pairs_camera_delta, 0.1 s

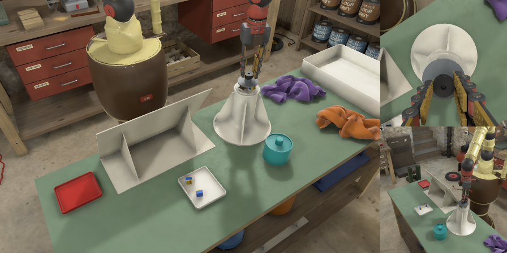R 220 -205 1065, 1 73 68, 100 -6 4, 32. Camera 1637, -2 -73 -68

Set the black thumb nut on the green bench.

position x=+0 y=-1 z=-1 rotation rx=+0.0 ry=-19.0 rz=-17.8 grip=-32
